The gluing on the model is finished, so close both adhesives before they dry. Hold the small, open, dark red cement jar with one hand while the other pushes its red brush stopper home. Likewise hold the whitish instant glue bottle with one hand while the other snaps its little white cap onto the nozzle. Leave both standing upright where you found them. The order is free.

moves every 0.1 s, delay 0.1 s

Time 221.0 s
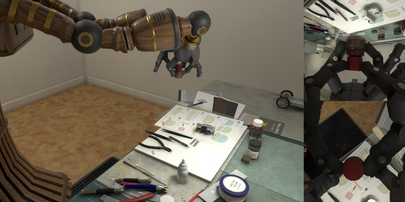C525 R528577485484586549594498534024t500478644i523584643m500520646r477578645e454538443 L527570487520557420597501525018t500518644i523413641m500483646r477413641e431541537

L504503499
L504503497
L503503496
L502502497
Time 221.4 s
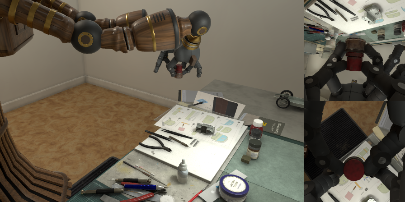C525 R528577485484586549594498534024t500478644i523584643m500520646r477578645e454538443 L527570487520557420597501525018t500518644i523413641m500483646r477413641e432540537

L501502498
L501503499
L501504500
R503502500 L503507500
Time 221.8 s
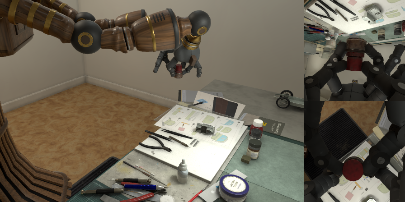C525 R527577485484586549594498534024t500478644i523584643m500520646r477578645e454538442 L527570487521557420597501526018t500518644i523413641m500483646r477413641e431541537

L504509499
L503510499
L503510499
hold
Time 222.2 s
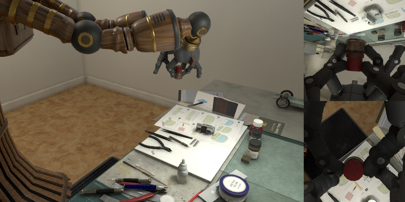C525 R527577485484586549594498534024t500478644i523584643m500520646r477578645e454538443 L527571487521556420597501525018t500518644i523413641m500483646r477413641e431541537

hold
L502503500
L502499499
L502500499
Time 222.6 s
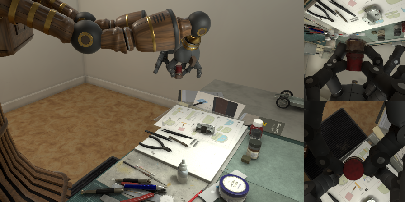C525 R528577485484586549594498534024t500478644i523584643m500520646r477578645e454538443 L527571487521557420597501525018t500518644i523413641m500483646r477413641e431541537

hold
hold
Lt500482492m500528486
L503503498t500494498m500510497
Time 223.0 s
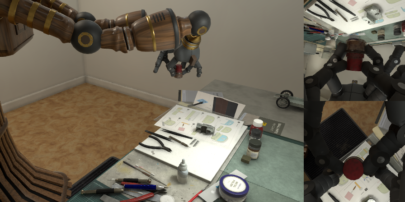C525 R528577485484586549594498534024t500478644i523584643m500520646r477578645e454538443 L527570487521557420597501525018t500518644i523413641m500483646r477413641e431541537

Lt500501500m500499500
Lt500502500m500498500
Lt500503500m500497500
Lt500503500m500496500
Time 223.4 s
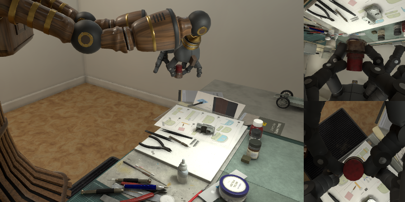C525 R528577485484586549594498534024t500478644i523584643m500520646r477578645e454538443 L527570487520557420597501525023t500521645i523413641m500481646r477413641e431541537

Lt500503500m500497500
Lm500497500
hold
Lm500497501
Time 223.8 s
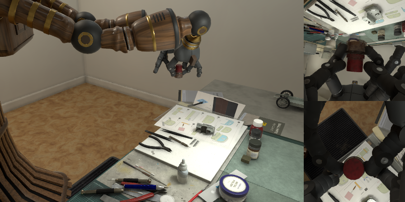C525 R528577485484586549594498534024t500478644i523584643m500520646r477578645e454538443 L527570487520557420597501525027t500524645i523413641m500479645r477413641e431541537

R503502498 Lm500497501
R504498493500501500500 L503501500m500496501
R506492486500503500500
R504483477500508501500 L502500501m500499500
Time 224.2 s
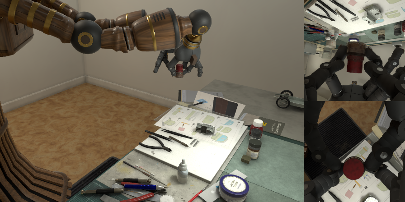C525 R528575483485586549594497533024t500478644i523584643m500520646r477578645e454538442 L527570487520557420597501525030t500524644i523413641m500476646r477413641e431541537

R502476470500513501500 L502499502i500497498m500501500r500497498
R498481461500516501500 L502498503t500501500i500492494m500501500r500492494
R496488454500516501500 L501497503
R494497451500515500500 L501497504t500502500i500491493m500499500r500491493
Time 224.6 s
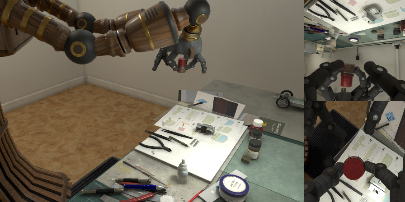C525 R528566468495586551599498512024t500478644i523584643m500520646r477578645e452543433 L526569489520557420597501525031t500525645i523409638m500476646r477409638e431541537

R493503450500515500500 L501497505t500505500i500491493m500495500r500491493
R493506450500515501500 L501496506t500511500i500493494m500489500r500493494
R493506450500514500500 L501494506i500496496r500496496
R492505450500514500500 L500493507
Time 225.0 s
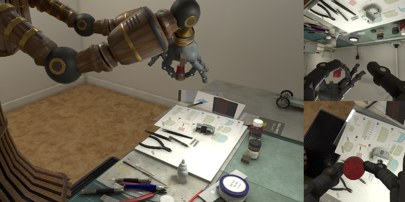C525 R524566446508586550599498489024t500478644i523584643m500520646r477578645e444551415 L526566491520557420597501526044t500531645i523399631m500470646r477399631e430543538

R492504450499514500500 L500493507i500496496r500496496
R491503450499513500500 L500493508i500496496r500496496
R491503451499513499500 L500493509
R491504451499512499500 L499493509
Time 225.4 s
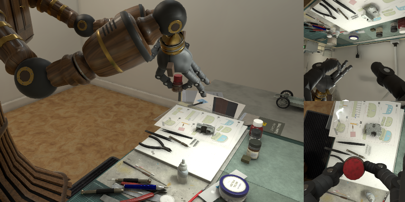C525 R519567424519587546595496468024t500478644i523584643m500520646r477578645e433554395 L525562495520557420597501526052t500536645i523401633m500466646r477401633e430544540

R490508452500512499500 L499492509
R491520458500512499500 L500493508
R492533467499511499500 L500493508i500496496r500496496
R495543478499511498500 L500493509
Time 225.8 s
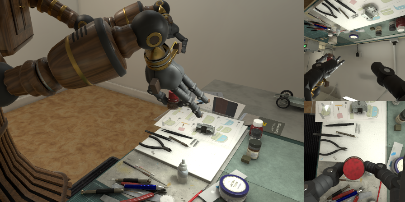C525 R514573405529587541587494451024t500478644i523584643m500520646r477578645e420551376 L523558499520557420597501525053t500536644i523402633m500466646r477402633e430544542

R497549487500511498500 L500493509
R497551491500511498500 L500494508
R496551492499511498500 L500494507i500496496r500496496
R496551492499510498500 L500495506
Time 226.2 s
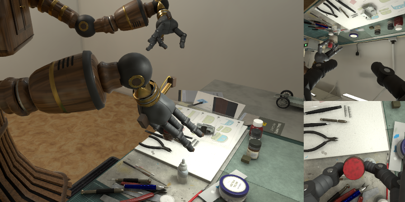C525 R512593399538586534577491437024t500478644i523584643m500520646r477578645e408554372 L523554504520557420597501526053t500536644i523402633m500466646r477402633e430545544

R497550494500509498500 L501496505
R498545496500507498500 L501497504
R498538498500505498500 L501497504i500496496r500496496
R500529499 L501498503
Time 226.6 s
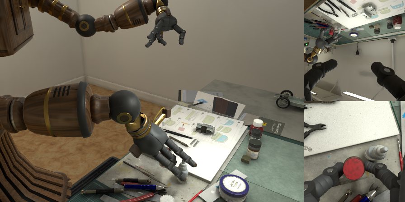C525 R510613397544585529569489428024t500478644i523584643m500520646r477578645e401562376 L522551506520557420597501525053t500536644i523402633m500466646r477402633e430545546

R501522499 L501499502
R502515499 L502499502
R502511499 Li500496496r500496496
L502501500
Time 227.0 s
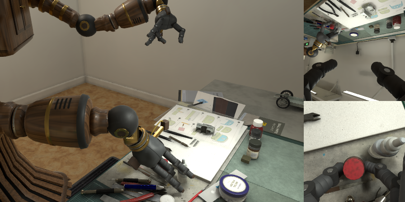C525 R510621397545584529568488427024t500478644i523584643m500520646r477578645e400565379 L522550508520557420597501525053t500536644i523403634m500466646r477403634e430544546

R501503499
hold
Li500496497r500496497
hold
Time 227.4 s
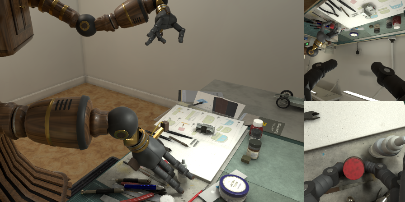C525 R510622397545584529568488427024t500478644i523584643m500520646r477578645e400565380 L522550508520557420597501525053t500536644i523403634m500466646r477403634e430544547

hold
Li500496496r500496496
L502501498
Li500496497r500496497
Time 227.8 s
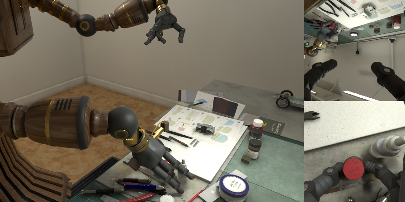C525 R510622397545584529568488427024t500478644i523584643m500520646r477578645e400565380 L522550508520557420597501525053t500536644i523400632m500466646r477400632e430544547

Li500498498r500498498
Li500497497r500497497
hold
Rt500513495i500502499m500480492
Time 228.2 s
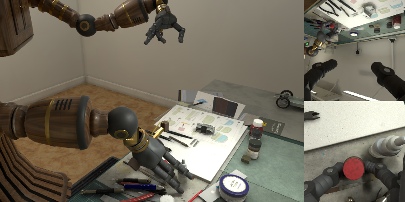C525 R510622397545584529568488427024t500478644i523584643m500520646r477578645e400565380 L521550507520557420597501525053t500536644i523398630m500466646r477398630e430544546

Rt500501500i500501500m500499500
Rt500498500m500501500
Rt500497500m500502500
Rt500496500i500499500m500502500
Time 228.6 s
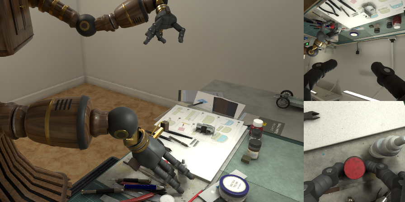C525 R510622397545584529568488427029t500476645i523584643m500523647r477578645e400565380 L521550507520557420597501525053t500536644i523397629m500466646r477397629e430544546

Rt500492500i500505497m500507500r500507497
Rt500491500i500512492m500507500r500513493
Rt500491500r500514492
Rt500493500i500507495r500513491
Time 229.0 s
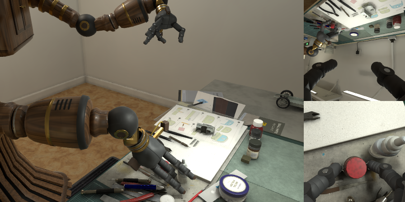C525 R510622397545584529568488427042t500469644i523592638m500529647r477587640e400565380 L521550507520557420597501525053t500536644i523397629m500466646r477397629e430544546

Ri500505496r500511492
R502500499t500496501i500505496r500508494
R502493499r500505496
R500481498t500491500i500504496m500510500r500504497
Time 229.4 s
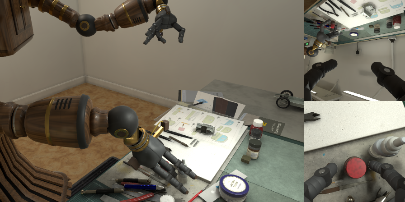C525 R510621397545584529568488427048t500464645i523598633m500530647r477599632e400565379 L522550507520557420597501525053t500536645i523397629m500466646r477397629e430544546

R497469496i500504496m500513500
R494464493
R491463492i500502498
R492469493
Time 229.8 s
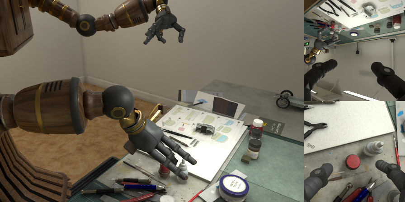C525 R507606396546584528567488427067t500457645i523599633m500542647r477603629e397559371 L521550507520557420597501525053t500536645i523397629m500466646r477397629e430544546

R495479495
R498489497i500503498
R500497498
Ri500504496
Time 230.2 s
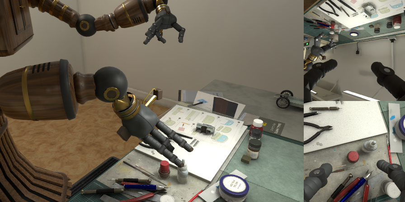C525 R504597394545584528568488427069t500456645i523598633m500543647r477603629e395549362 L521550507520557420597501525053t500536644i523397629m500466646r477397629e430544546

Ri500504497
hold
hold
hold
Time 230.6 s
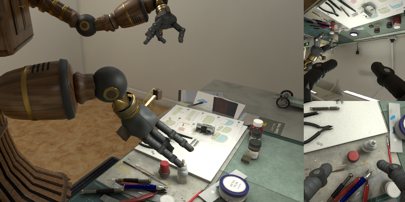C525 R504597394545584529568488427069t500456645i523602630m500543647r477603629e395549362 L522550507520557420597501525053t500536644i523397629m500466646r477397629e430544546

R503502498
hold
hold
hold
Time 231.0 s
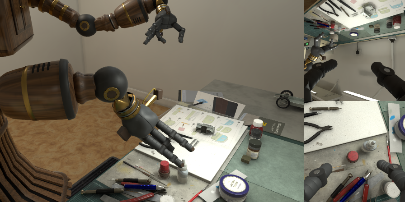C525 R504597394545584529568488427069t500456645i523602629m500543647r477603629e395549362 L522550507520557420597501525053t500536645i523397629m500466646r477397629e430544546

hold
hold
hold
hold
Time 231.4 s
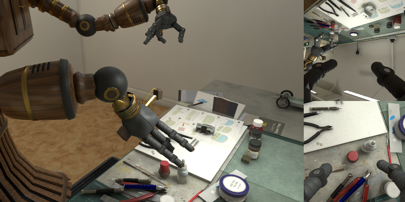C525 R504597394545584529568488427069t500456645i523602629m500543647r477603629e395549362 L521550507520557420597501525053t500536644i523397629m500466646r477397629e430544546

hold
hold
hold
hold
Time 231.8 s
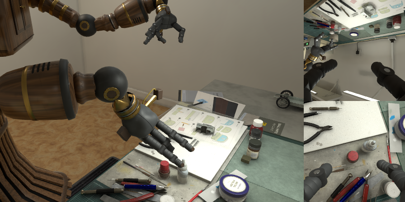C525 R504597394545584529568488427069t500456645i523602629m500543647r477603629e395549362 L522550507520557420597501525053t500536644i523397629m500466646r477397629e430544546

hold
hold
hold
hold
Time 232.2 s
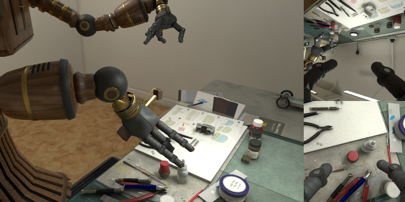C525 R504597394545584529568488427069t500456645i523602629m500543647r477603629e395549362 L522550507520557420597501525053t500536644i523397629m500466646r477397629e430544546

done
